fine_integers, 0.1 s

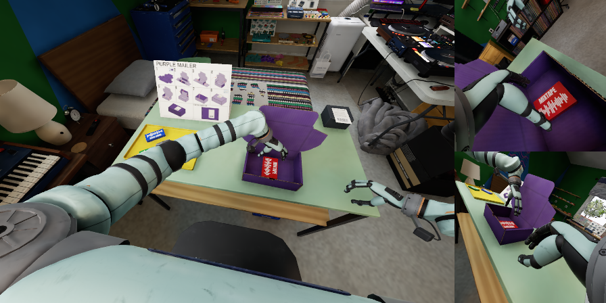R 334 -367 133, 3 47 -88, 83 48 29, 23, tips 13 21 104, 18 58 105, 4 57 105. L 466 -104 105, 1 0 -100, -2 100 0, 81, tips 12 10 103, 18 -89 104, 4 -89 105. Base. Head 10 52. Camera 94 10 640, 56 11 -82, 17 -98 -1
33373,-36654,13305,-13534,-25247,-6551,2303,1283,2149,10415,1777,5751,10514,380,5674,10537,46598,-10439,10526,-277,31308,60,8060,1242,963,10343,1752,-8907,10405,373,-8910,10547,0,0,0,1759,9062

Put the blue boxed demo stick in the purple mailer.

33370,-36660,13296,-13540,-25256,-6536,2320,1260,2085,10420,1859,5712,10514,383,5691,10543,46736,-6771,12967,-2331,31321,65,8060,1242,973,10411,1753,-8940,10477,378,-8928,10544,-1,0,-1,1756,9059
